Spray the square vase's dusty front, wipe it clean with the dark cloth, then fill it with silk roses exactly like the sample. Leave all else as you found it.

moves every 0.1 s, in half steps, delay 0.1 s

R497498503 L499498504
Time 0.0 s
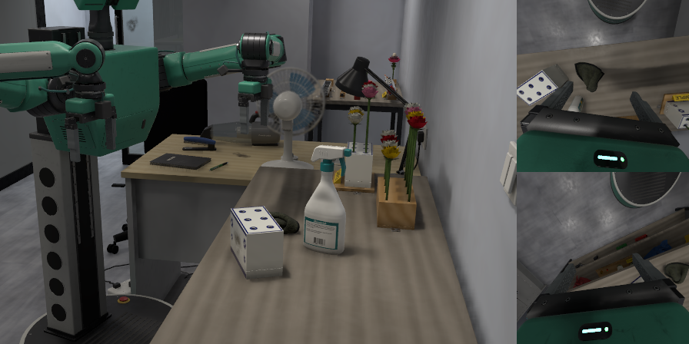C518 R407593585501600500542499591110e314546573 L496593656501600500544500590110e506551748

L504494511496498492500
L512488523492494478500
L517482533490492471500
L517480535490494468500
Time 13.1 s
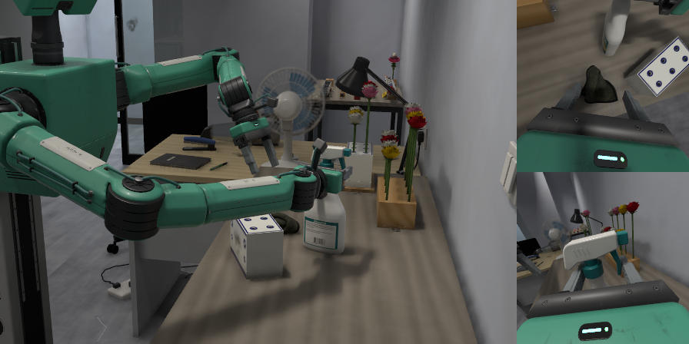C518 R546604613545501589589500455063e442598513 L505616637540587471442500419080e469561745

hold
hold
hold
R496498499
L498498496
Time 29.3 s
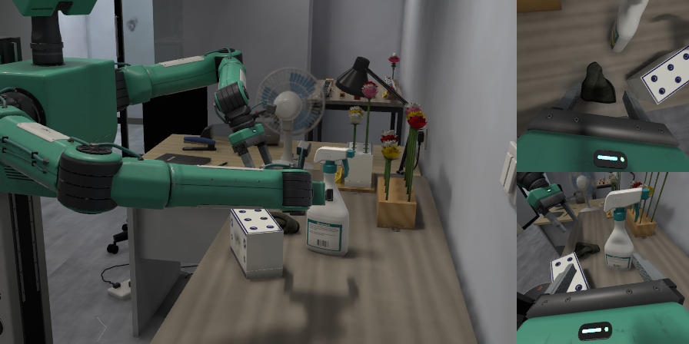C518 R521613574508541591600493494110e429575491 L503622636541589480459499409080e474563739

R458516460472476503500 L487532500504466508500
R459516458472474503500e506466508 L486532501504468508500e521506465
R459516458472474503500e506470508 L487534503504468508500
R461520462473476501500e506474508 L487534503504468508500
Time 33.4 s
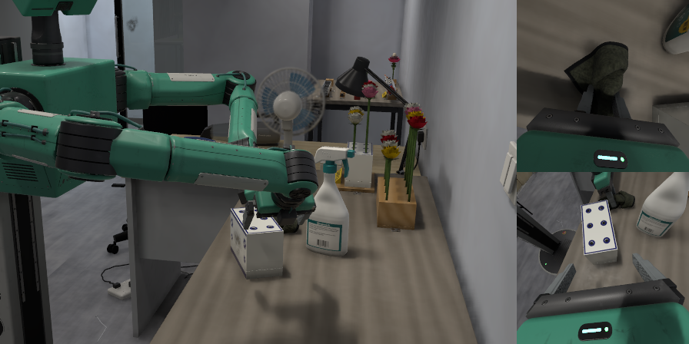C518 R507621559481571568596499527110e430565492 L507656637534594501502500400033e482578726

hold
hold
L499498502500500500490
L499498502500500500490
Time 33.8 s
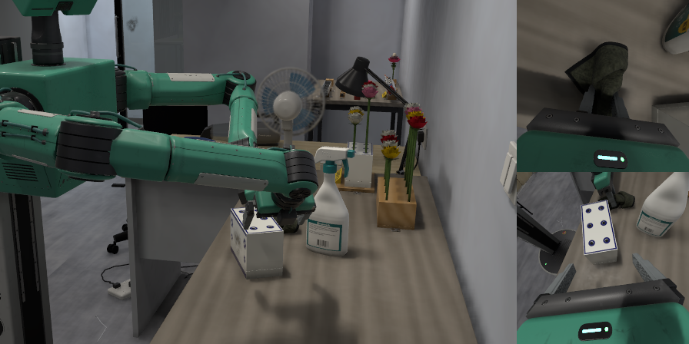C518 R507621559481571568596499527110e430565492 L507656637534594501502500400019e482578726

L497498500500500500490
L497498500500500500490
L497498500500500500494
L499498502498500499494
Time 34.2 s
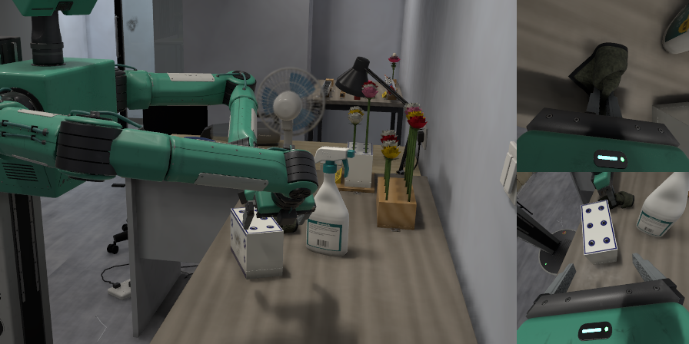C518 R507621559481571568596499527110e430565492 L507656637534594501502500400010e482578726

L499498502498500499495
L497498500500500500495
L498498499500500500495
hold
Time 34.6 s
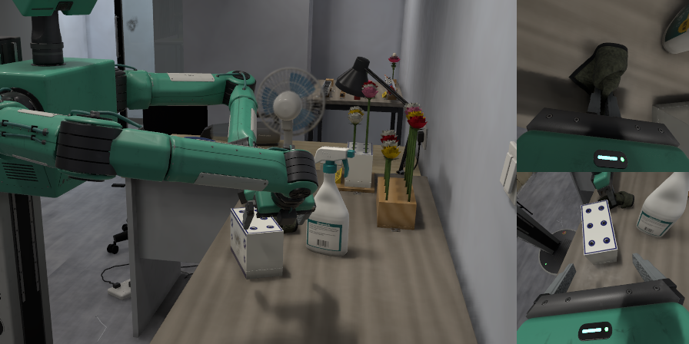C518 R507621559481571568596499527110e430565492 L507656637534594500501500400009e482578726

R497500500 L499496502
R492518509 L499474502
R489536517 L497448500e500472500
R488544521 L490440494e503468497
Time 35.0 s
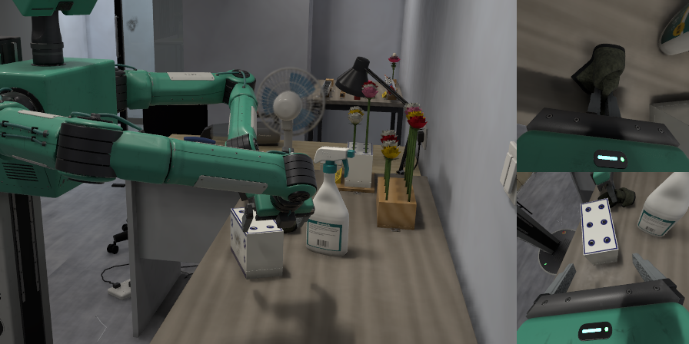C518 R506627562481571568596499527110e430567492 L507649637534594500501500400009e481575727

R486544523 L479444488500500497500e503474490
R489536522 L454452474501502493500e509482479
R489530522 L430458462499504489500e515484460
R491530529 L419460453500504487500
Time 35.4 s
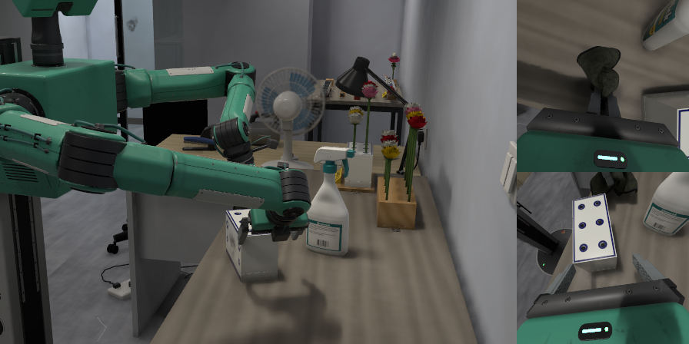C518 R505632564480571568596500528110e431570492 L497640631539592499499500400009e483569722

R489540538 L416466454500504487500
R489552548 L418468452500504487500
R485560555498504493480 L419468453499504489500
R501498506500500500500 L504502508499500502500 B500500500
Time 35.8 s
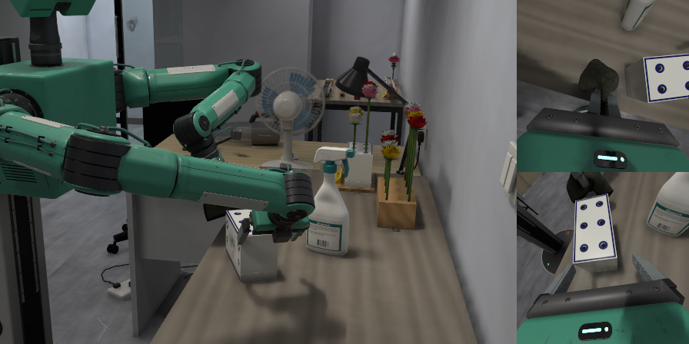C518 R503633564471568567594506534096e433572495 L478632618548588498496500400009e489567705

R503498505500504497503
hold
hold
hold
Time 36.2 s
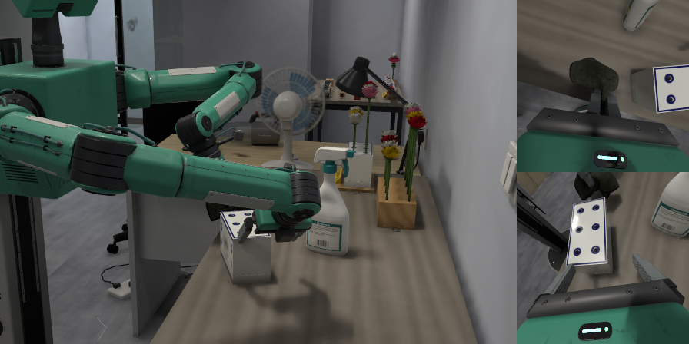C518 R504632564472569567594506534110e434572496 L483635623545589499497500400009e487568711

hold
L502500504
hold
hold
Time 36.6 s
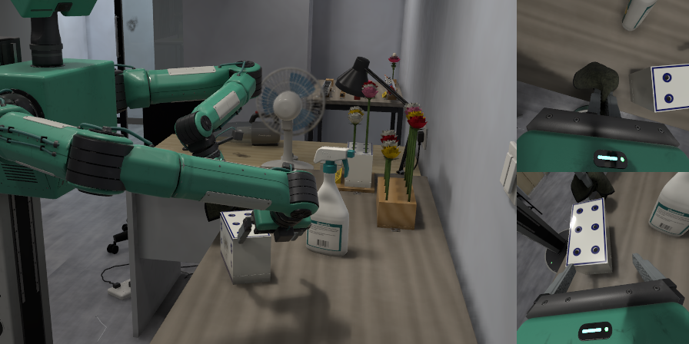C518 R504632564473569567594505533110e433572495 L484635623545589499497500400009e487568710

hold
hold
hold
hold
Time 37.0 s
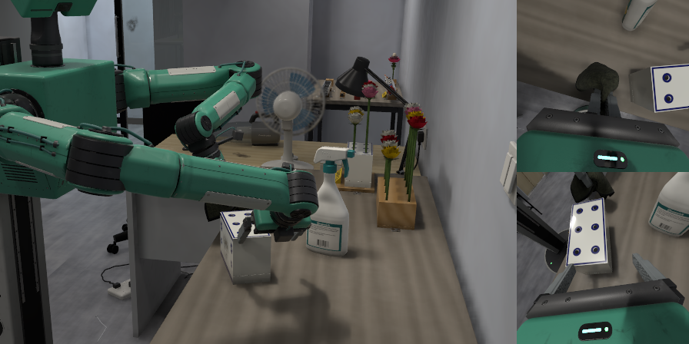C518 R504632564473569567594505532110e433572495 L484635623545589499497500400009e487568710

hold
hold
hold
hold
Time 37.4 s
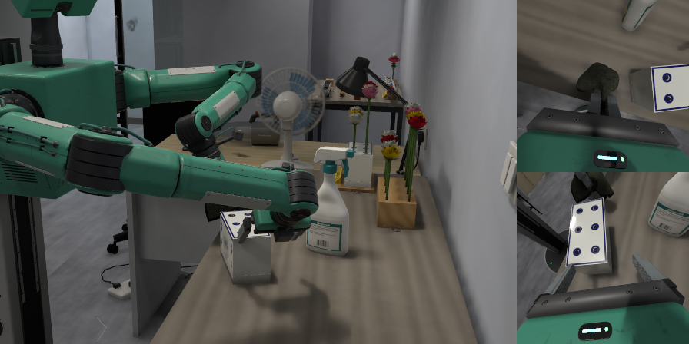C518 R504632564473569567594505532110e433572495 L484635623545589499497500400009e487568710

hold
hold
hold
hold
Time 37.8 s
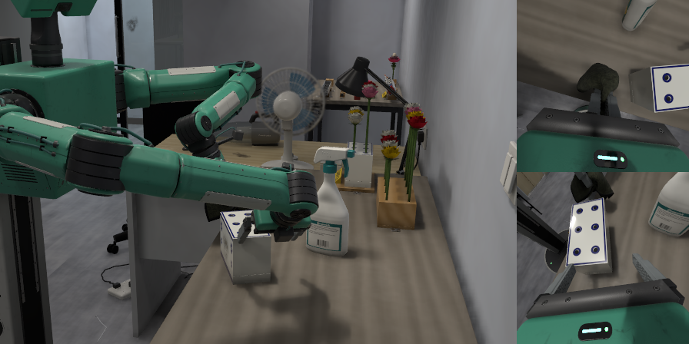C518 R504632564473569567595505532110e433572495 L484635623545589499497500400009e487568710

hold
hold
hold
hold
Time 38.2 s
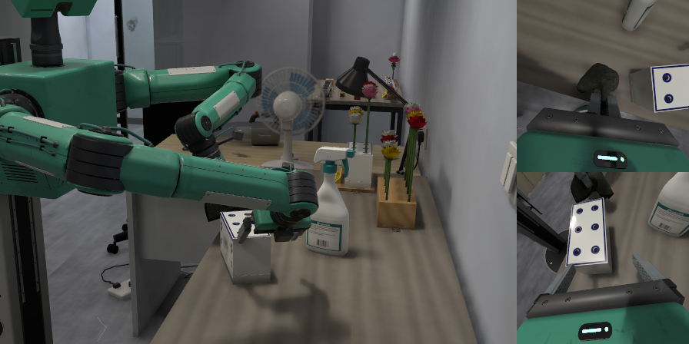C518 R504632564473569567595505532110e433572495 L484635623545589499497500400009e487568710

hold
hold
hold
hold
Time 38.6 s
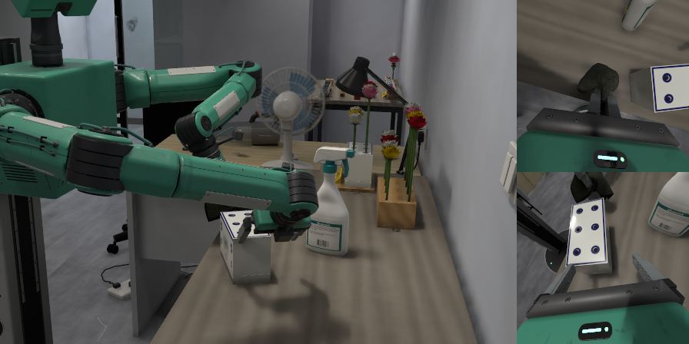C518 R504632564473569567595505532110e433572495 L484635623545589499497500400009e487568710

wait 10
R502494501
R503484490
R495480478499508494500
R482484469499510492500
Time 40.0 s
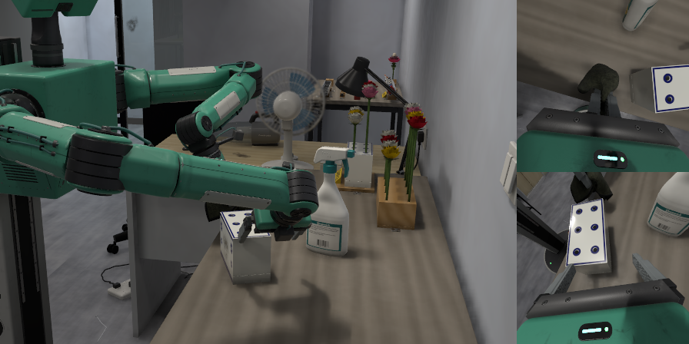C518 R505630562475569568595504531110e431571492 L484635623545589499497500400009e487568711

R470490467501512490500e456488459
R468498473501512493500e454490462 L494498498
R474510491499510494500 L473502488501502496500e507500470
R483520512 L452506476501504493500e514504446
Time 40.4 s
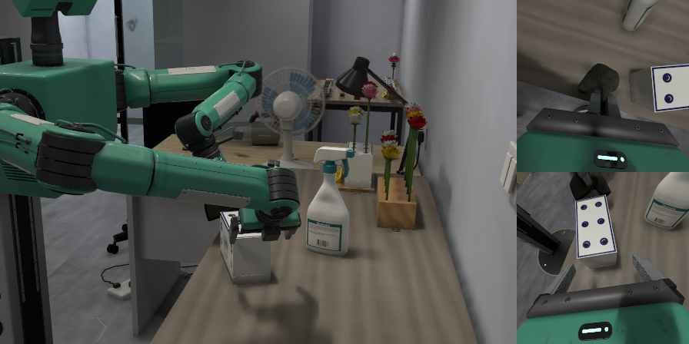C518 R499630556486571569597498522110e421568484 L483635622546589499497500400009e488568708

R489524522 L445504470499504492500e514510436
R491528526 L443508468498504493500e513512435
R493526528 L446504465499504494500
R493526528 L447502464501504493500
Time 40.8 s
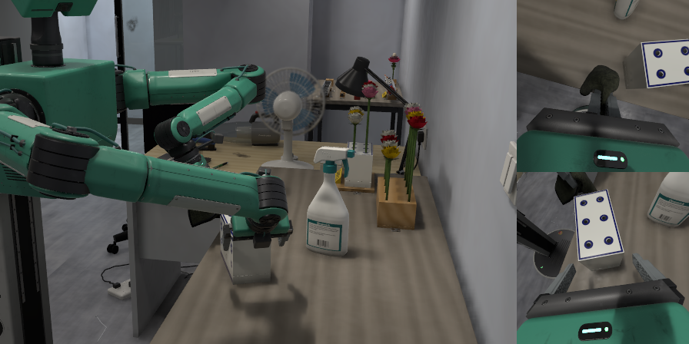C518 R497635561487571569598498521110e422570485 L471636615551586497494500400009e491570692

R493524528 L454498459499504492500
R495520525500500500480 L460496454498504493500
R497512516 L470498449499504494500e496490424
R498504506500500500479 L482500446501504493500e492466423
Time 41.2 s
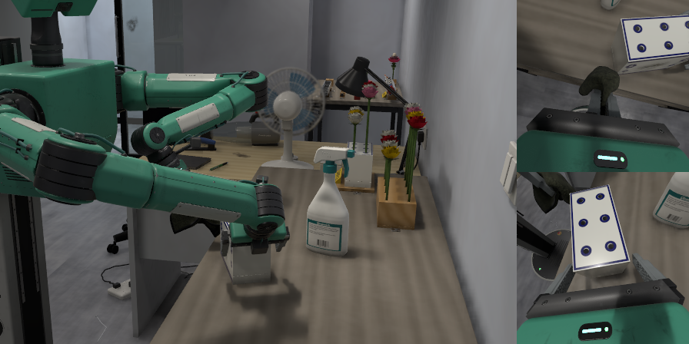C518 R496641566487571569598498521092e424573486 L461636605555583495492500400009e491571673

L499504445499504492500e490470437
L512508442498504493500e492490454
L519508440498504493500e492502460
R499498502498502499493 L519506443498504493500e491502461
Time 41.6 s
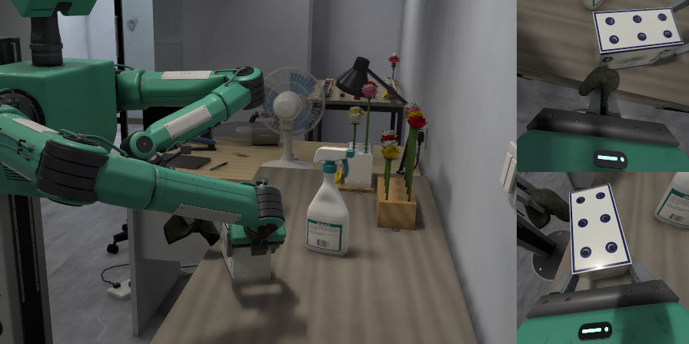C518 R496641566486571569598498522086e424573486 L462638592559580494490500401009e488567660

L513504466498504496500e494504479
hold
L497498503
hold
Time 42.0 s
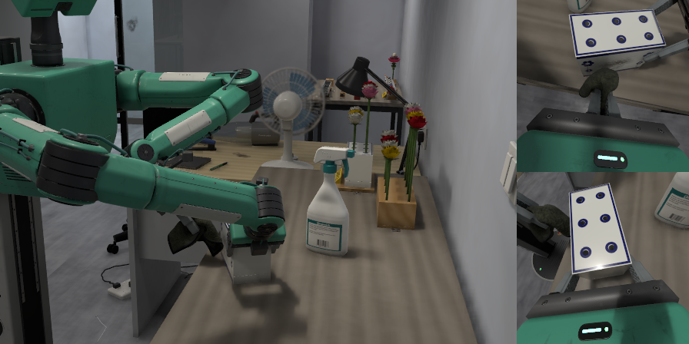C518 R496641566486571569598498522086e424573486 L464639586561579493488500401009e488567657

hold
hold
hold
L499498504
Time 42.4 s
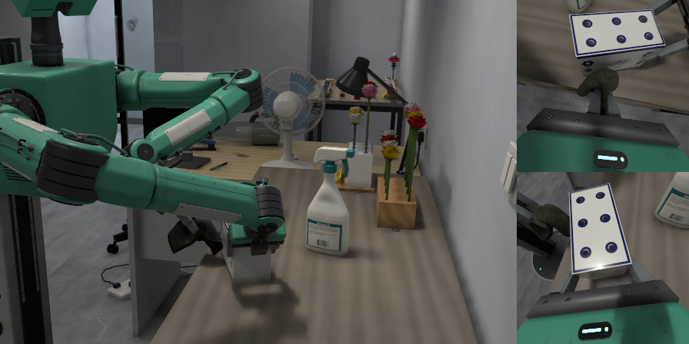C518 R496641566486571569598498522086e424573486 L464638586561579492488500401009e488567657

hold
hold
hold
hold
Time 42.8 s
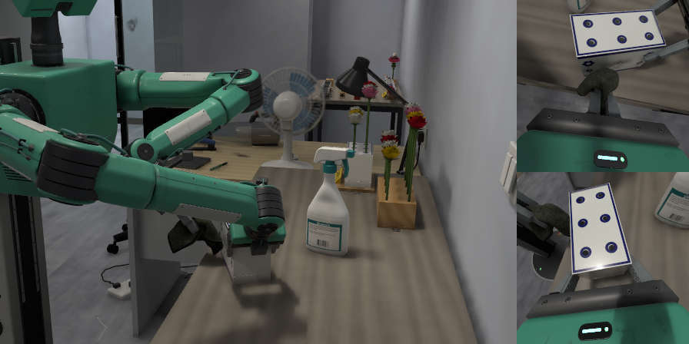C518 R496641566486571569598498522086e424573486 L464638586561579492488500401009e488567658

hold
hold
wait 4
L523502504
L546506504
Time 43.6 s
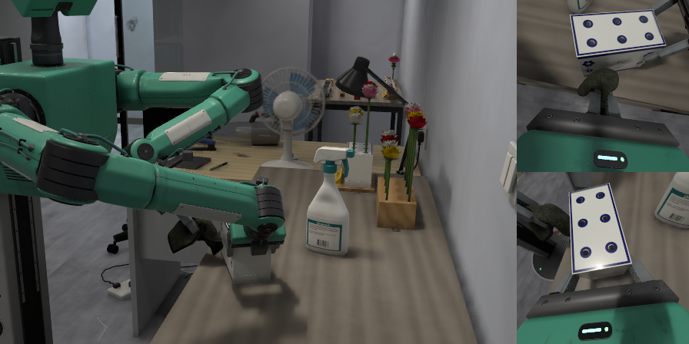C518 R496641566486571569598498521086e424573486 L466639586561579493488500401009e488567659

L551508498500498500500
L543506489
L528502469
L518498453e491498467
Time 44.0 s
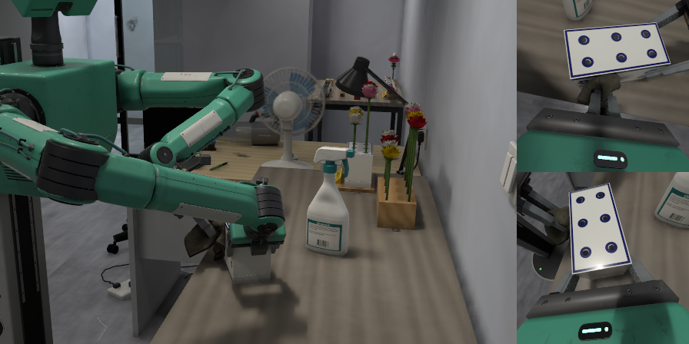C518 R496641566486571569598499521086e424573486 L475640583561579493489500401009e489568661

L518498444
L519500446
L517504452
L514510462
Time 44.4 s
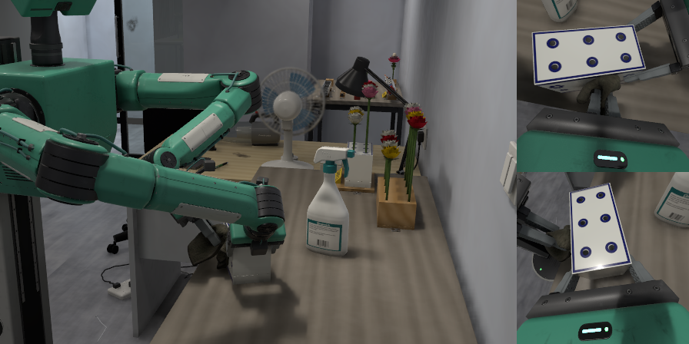C518 R496641566486571569598499521085e424572486 L478641571561579494489501401009e486569652

L509518486
L502524517
L495518543
L492506556
